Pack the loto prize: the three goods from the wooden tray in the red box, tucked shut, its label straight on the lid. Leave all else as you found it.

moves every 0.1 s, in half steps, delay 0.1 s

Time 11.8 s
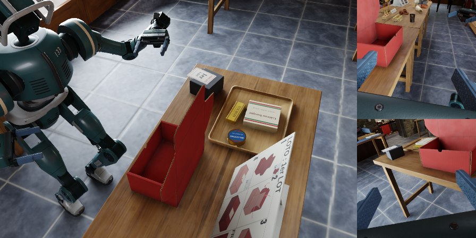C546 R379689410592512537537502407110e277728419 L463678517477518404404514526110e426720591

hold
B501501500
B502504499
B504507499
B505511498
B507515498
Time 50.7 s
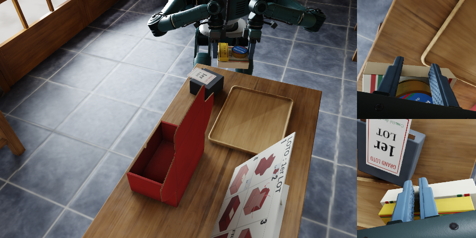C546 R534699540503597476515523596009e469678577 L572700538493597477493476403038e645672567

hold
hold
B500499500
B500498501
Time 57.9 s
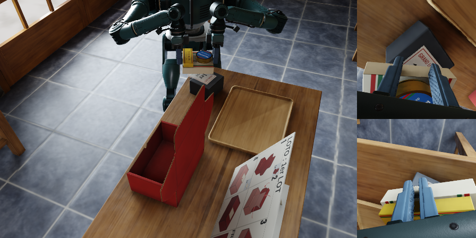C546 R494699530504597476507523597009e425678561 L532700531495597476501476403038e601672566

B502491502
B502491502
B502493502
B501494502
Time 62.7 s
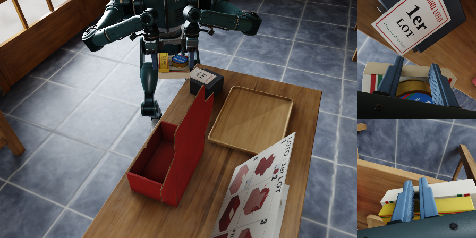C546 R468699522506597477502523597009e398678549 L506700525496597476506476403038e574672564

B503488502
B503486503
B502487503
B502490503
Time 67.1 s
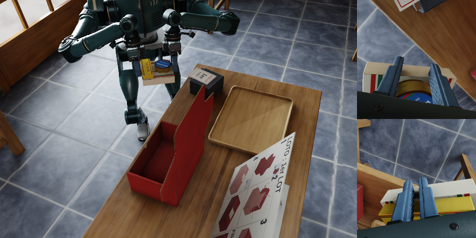C546 R450699510509597478489523597009e378678528 L488700518500597476519476405038e550672565

B500498502
B500499501
B500499500
B501498501
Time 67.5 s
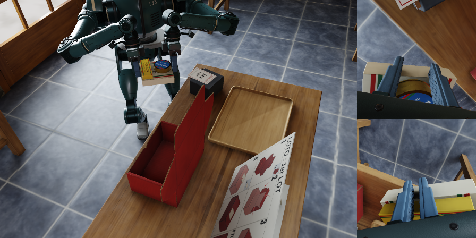C546 R450699510509597478489523597009e377678528 L487700518500597476519476405038e549672565

B501496503
B501494504
B502493504
B502492504
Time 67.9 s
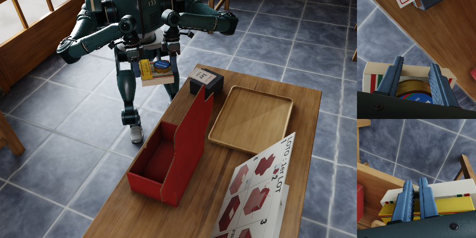C546 R449699509509597478488523596009e376678526 L486700518500597476520476405038e548672565

B502491505
B502491506
B503490507
B503490507
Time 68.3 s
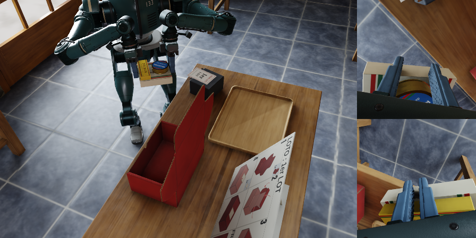C546 R448699508509597478486523596009e374678523 L485700517500597476521476405038e545672566

B503489507
B502490506
B502490506
B502491506
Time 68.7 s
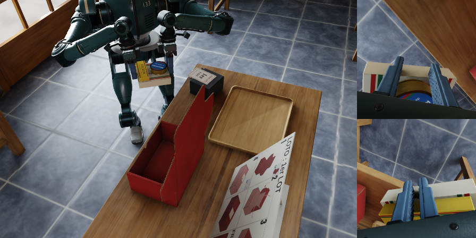C546 R446699506510597478485523596009e372678520 L483700515501597476523476406038e542672566

B502492505
B502493504
B501494504
B501496503
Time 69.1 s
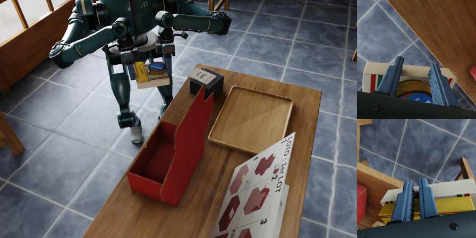C546 R445699504510597478483523596009e371678518 L481700515501597476525476406038e540672566

B501498502
B501499501
B500499501
B500498501
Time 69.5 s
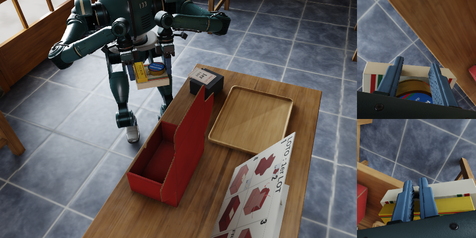C546 R444699504510597478483523596009e371678517 L481700514501597476525476406038e540672566

B500496502
B501495503
B502493504
B502492505
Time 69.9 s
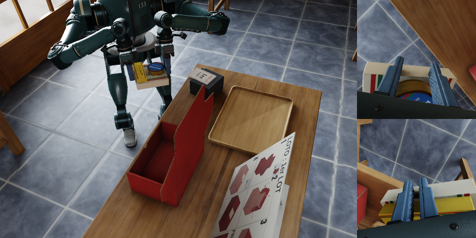C546 R444699503510597478482523596009e370678516 L480700514501597476526476406038e539672566

B502491505
B502491506
B503490506
B503490507
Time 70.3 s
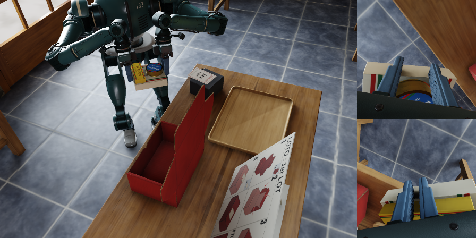C546 R442699502511597478480523595009e368678513 L479700513502597476527476407038e536672566

B503489507
B502490507
B502490506
B502491505
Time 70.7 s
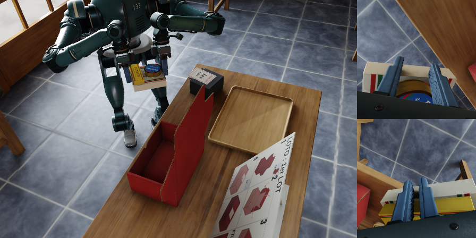C546 R441699500511597479479523595009e366678510 L477700512502597476529476407038e533672566

B502492505
B502493504
B501494504
B501495503
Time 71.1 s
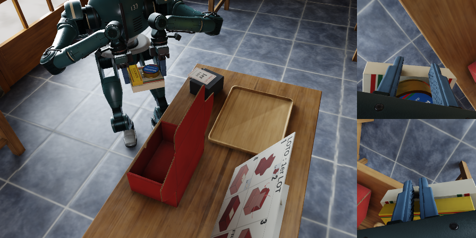C546 R439699499511597479477523595009e365678508 L475700511503597476530476408038e531672566

hold
hold
B500499501
B501498502
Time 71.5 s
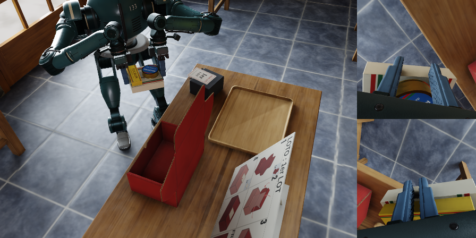C546 R439699498512597479477523594009e365678507 L475700511503597476531476408038e531672566

B501496502
B501495503
B501493504
B502492505
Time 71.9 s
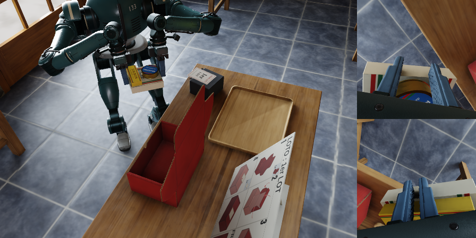C546 R438699497512597479476523594009e364678506 L474700510503597476531476408038e529672566

B502491505
B503491506
B503490506
B503490507
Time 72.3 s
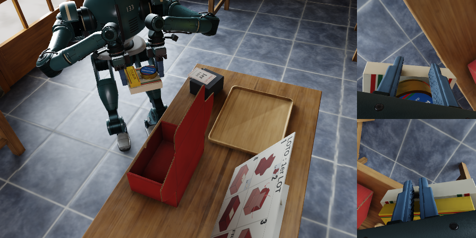C546 R437699496512597479475523594009e362678503 L473700509503597476533476409038e527672565

B502490507
B502490507
B502490506
B502491505
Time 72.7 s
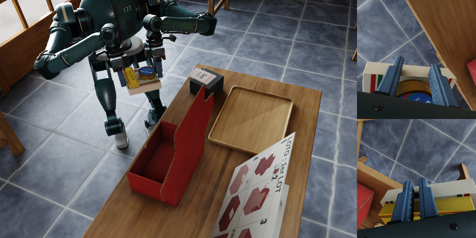C546 R436699494512597479473523593009e361678499 L471700508504597476535476409038e524672565

B502492505
B502493505
B502494504
B501495502
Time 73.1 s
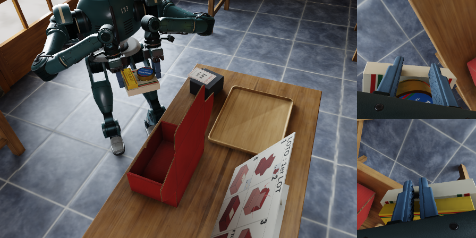C546 R434699492513597479472523593009e360678497 L470700507504597476536476410038e522672565

B500497501
hold
B500499501
B501498502
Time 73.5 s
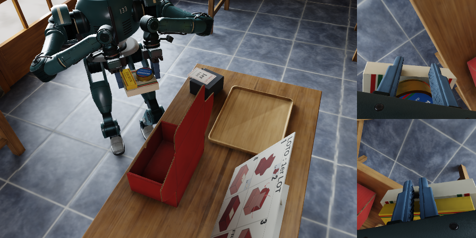C546 R434699492513597480471523593009e359678496 L469700507504597476536476410038e521672565

B501497503
B501495503
B502493504
B502492505
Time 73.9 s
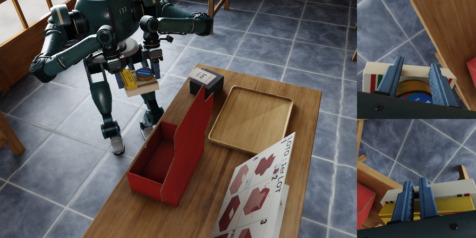C546 R434699491513597480470523593009e358678495 L469700506504597476537476410038e520672565

B502492505
B502491506
B503490506
B503489507
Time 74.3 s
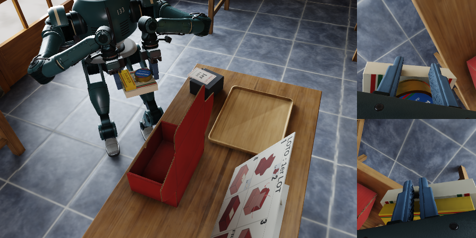C546 R432699490513597480469523592009e357678492 L467700505505597476538476411038e518672564

B503489506
B502490507
B502490506
B502491506
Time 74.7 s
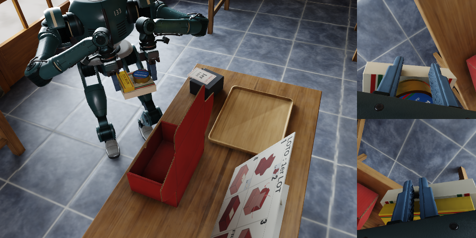C546 R431699487514597480467523592009e356678488 L465700504505597476540476412038e515672564

B502492505
B502493505
B501494504
B501496503
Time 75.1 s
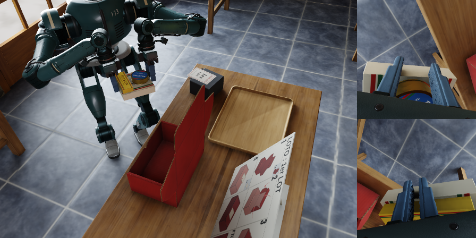C546 R430699486514597480466523591009e355678486 L464700503506597476541476412038e513672564

B501497501
hold
B500499501
B500498502
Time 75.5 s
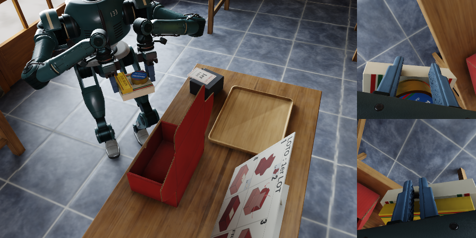C546 R429699485514597480466523591009e354678485 L463700502506597476542476412038e512672563

B501497502
B501495503
B502494504
B502492505
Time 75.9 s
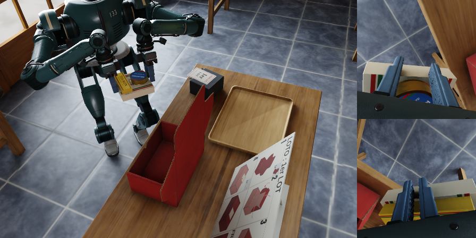C546 R429699485514597480465523591009e354678484 L463700502506597476542476413038e511672563

B502491505
B502490506
B502490506
B503490506
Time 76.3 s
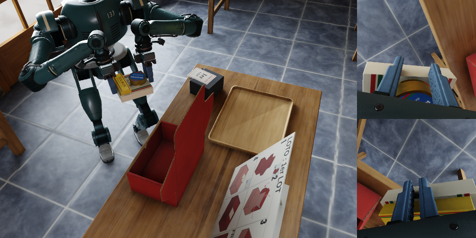C546 R428699483515597481463523590009e353678481 L461700501506597476544476413038e508672563

B503490507
B503490507
B502490506
B502491505
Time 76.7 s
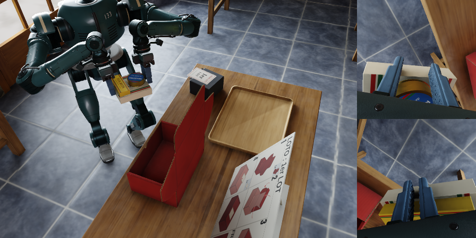C546 R427699481515597481462523589009e352678477 L460700499507597477545476414038e506672562

B502492505
B502493505
B501494504
B501495503
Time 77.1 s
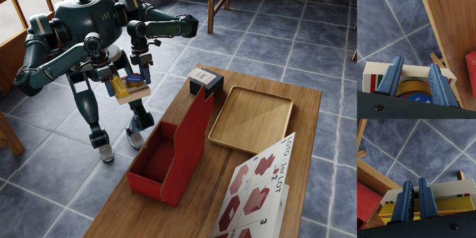C546 R426699479515597481460523589009e351678474 L459700498507597477547476415038e504672562

hold
hold
B500499501
B500498502
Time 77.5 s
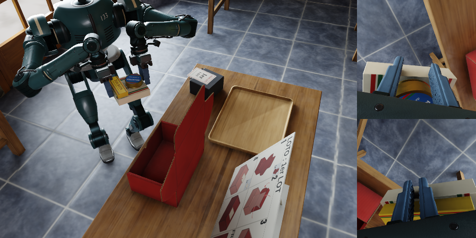C546 R425699479515597481460523589009e351678474 L458700498507597477547476415038e503672562

B501496502
B501495503
B502493504
B502492505
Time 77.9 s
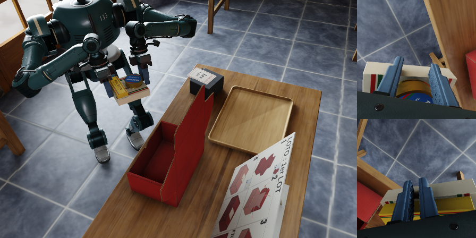C546 R425699478515597481459523588009e350678472 L458700497507597477548476415038e502672561

B502491505
B502491506
B502490506
B503490507
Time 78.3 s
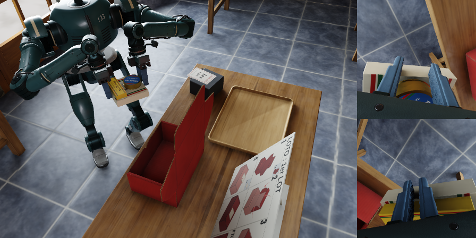C546 R424699476516597482458523588009e349678469 L456700496508597477549476416038e499672561

B503490507
B503490507
B502490506
B502490505
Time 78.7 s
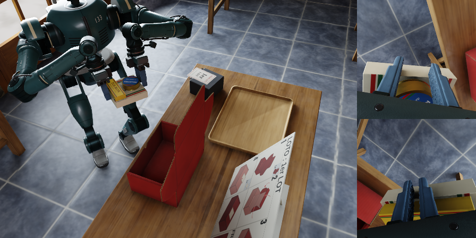C546 R423699474516597482456523587009e348678465 L455700494508597477551476417038e497672560

B502492505
B502493505
B501494504
B501496502
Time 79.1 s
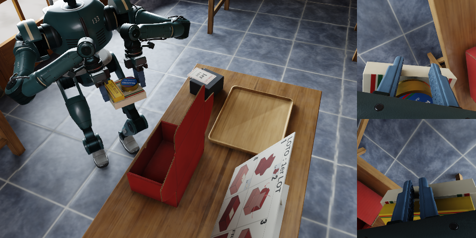C546 R422699472516597482455523586009e347678463 L454700493508597477552476418038e494672559

B501497501
hold
B500499501
B500499502
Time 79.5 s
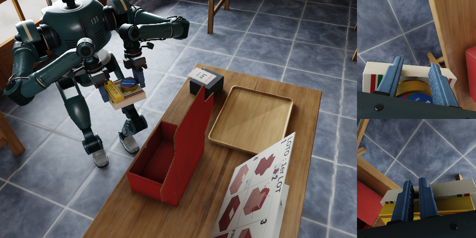C546 R421699471516597482455523586009e347678462 L453700492509597477552476418038e494672559

B500497502
B501495503
B502493504
B502492505
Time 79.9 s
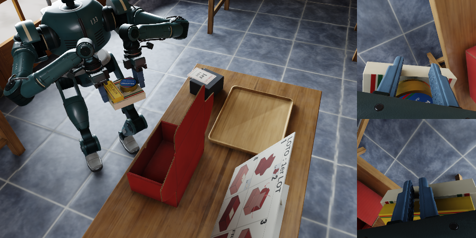C546 R421699471517597482454523586009e347678461 L453700492509597477553476418038e493672559

B502491506
B502490507
B503488507
B503487508
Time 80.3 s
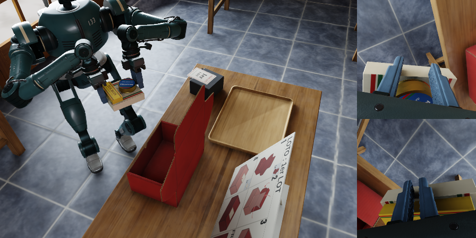C546 R420699469517597483453523585009e346678457 L452700491509597477554476419038e490672558

B504486508
B504486509
B504485510
B504484511
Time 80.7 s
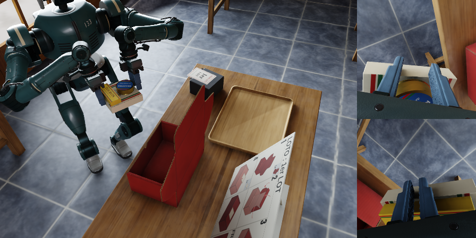C546 R419699466517597483450523584009e345678452 L450700488510597478556476421038e486672557

B504483511
B504483510
B504483510
B504482511
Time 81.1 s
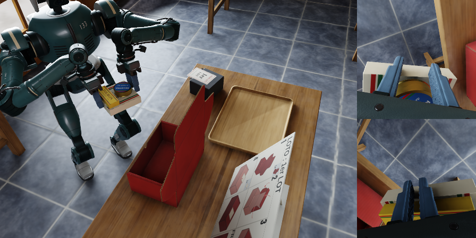C546 R417699462518597484448523582009e344678446 L447700486510597478559476423038e482672555

B504482512
B504483511
B505483511
B505483510
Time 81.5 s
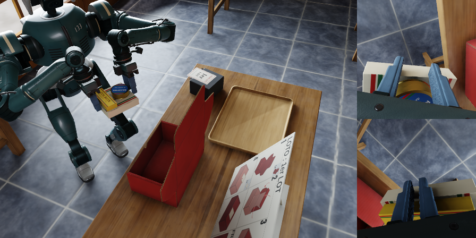C546 R416699458518597484445523580009e343678440 L445700483511597478561476425038e477672553

B504483510
B503484510
B503485510
B504486509
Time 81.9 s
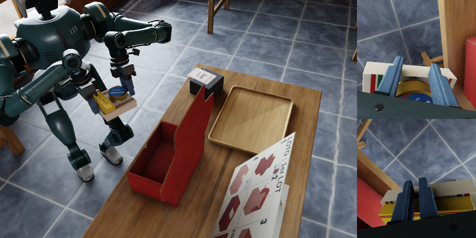C546 R414699455519597485443523579009e342678434 L443700480512597479563476426038e473672551

B504487508
B503488508
B502489507
B502491506
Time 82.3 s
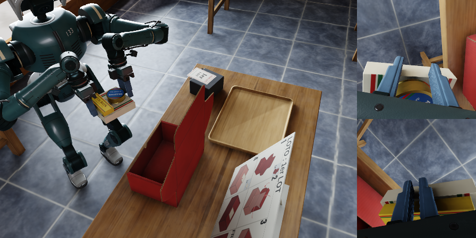C546 R414699451519597485441523577009e342678430 L442700478512597479565476428038e470672550

B502492505
B502493504
B501494503
B501496503
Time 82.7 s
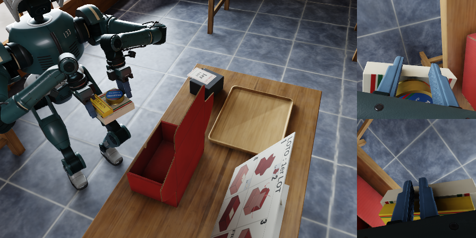C546 R413699450519597485440523576009e341678427 L441700476512597479566476429038e468672549

hold
B501499501
hold
hold
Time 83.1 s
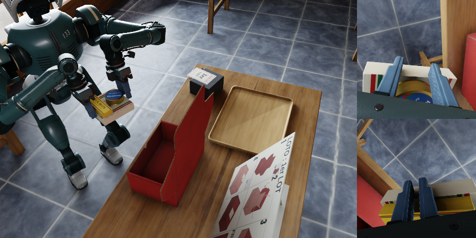C546 R413699449519597486440523576009e342678426 L440700476513597479566476429038e468672549

hold
hold
hold
B500499501
B501497502
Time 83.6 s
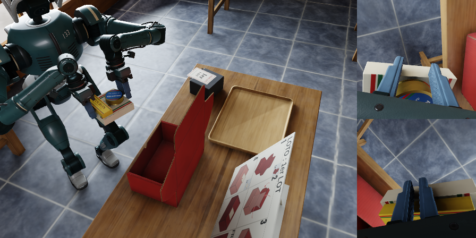C546 R413699449519597486440523576009e342678426 L440700476513597479566476429038e468672549

B501495502
B501493503
B501492504
B501492505
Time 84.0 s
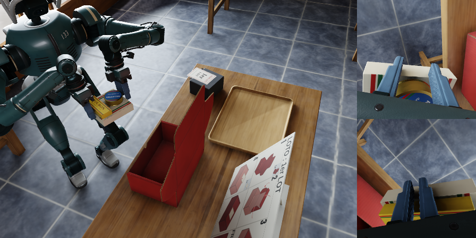C546 R412699448520597486439523576009e341678424 L439700475513597479567476430038e466672548

B501491505
B501490505
B502489505
B502489505
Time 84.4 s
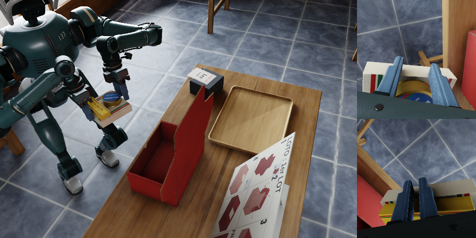C546 R411699446520597486438523575009e340678421 L438700473513597479568476431038e464672546

B502490505
B501490505
B501491505
B501492505
